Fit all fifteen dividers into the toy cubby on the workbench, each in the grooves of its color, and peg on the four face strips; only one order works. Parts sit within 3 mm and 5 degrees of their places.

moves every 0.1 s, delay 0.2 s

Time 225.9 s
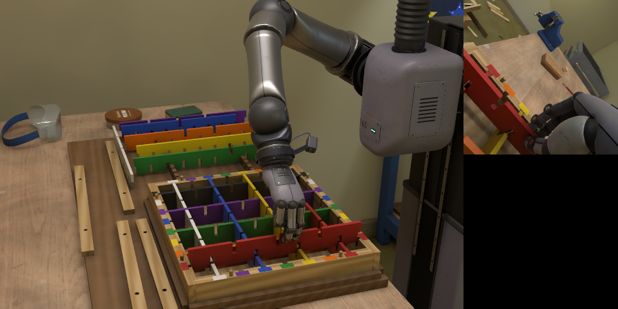C523 R521637479497600493526494404001t512532604i521545605m504546605r492529552e519566572

R501502500
R500505501
R500508502
R500508502
R501507500
R502505499
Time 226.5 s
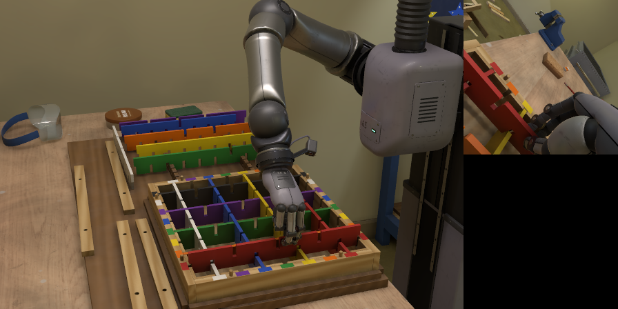C523 R521639480497600493526494404001t512532604i521545605m504546605r492529552e518567572

R503503498
R502503498
R502502498
R501501498500500501500
R500500499
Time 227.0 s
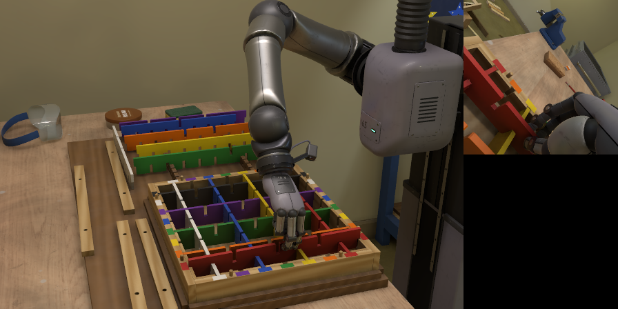C523 R521641479497600493526494404001t512532604i521545605m504546605r492529552e518567571

R499500500499500501500
hold
R499500501
R500499501
R500499501
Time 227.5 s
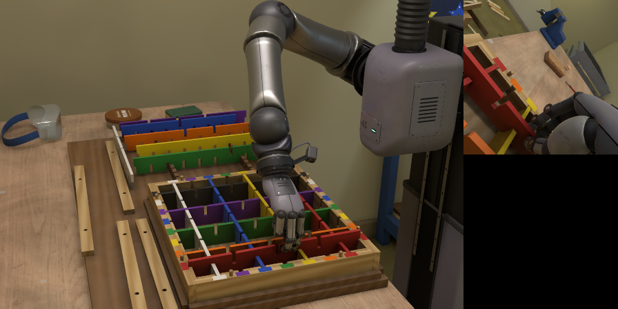C523 R521641479496600492526493404001t512532604i521545605m504546605r492529552e518567571

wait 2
R501500500
R501502500
R502505500
R502507500
R502507500
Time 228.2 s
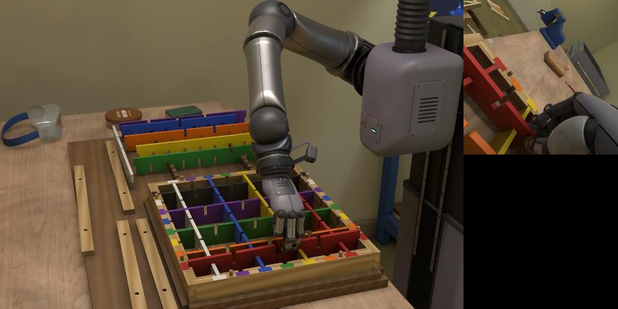C523 R521641479496600492526493404001t512532604i521545605m504546605r492529552e518567571

R501506500
R501505500
R500504500
R500503500
hold
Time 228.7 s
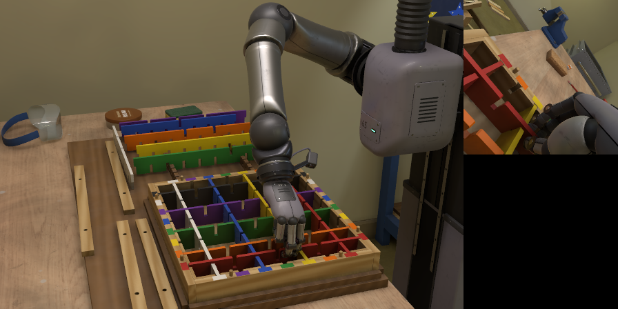C523 R521644479496600492526493404001t512532604i521545605m504546605r492529552e518569570

hold
Rt502515494i498493497m500493497r500500501
Rt500505498i499497499m500498499
Rt500499500i500501500m500501500r500500499
Rt500498500i500502500m500502500r500500499
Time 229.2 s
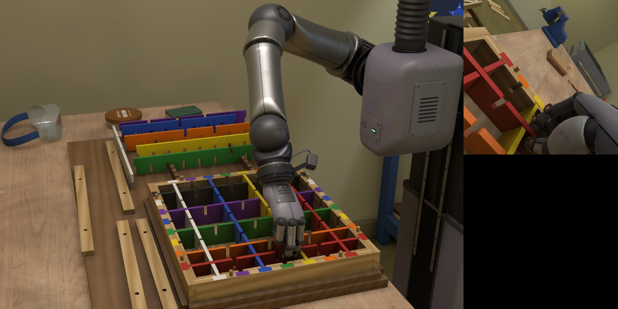C523 R521645479496600492526493404001t512532604i521545605m504546606r492529553e518569570

Rt500497500i500503500m500503500
R501500500t500497500i500504500m500504500
hold
Ri500503500r500502502
hold
